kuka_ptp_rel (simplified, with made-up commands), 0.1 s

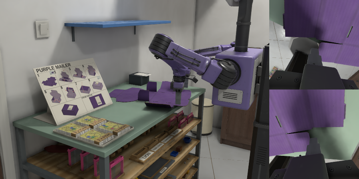R joints 117 75 56 112 -57 -96 49, 455 -355 40, 0 0 -100, 26 -97 0, 0. L joints 118 20 63 120 -53 -75 125, 356 18 41, 0 0 -100, 25 -97 0, 0. Torso joints 657. Base. Camera -224 1462 536, 50 -83 -27, -86 -52 0

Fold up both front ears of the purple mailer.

R: PTP_REL {A1 -0.75, A2 -0.33, A3 -0.34, A4 0.12, A5 -0.98, A6 1.31, A7 -0.06}
L: PTP_REL {A1 -1.26, A2 -0.50, A3 -0.17, A4 -0.60, A5 -1.26, A6 0.25, A7 0.33}
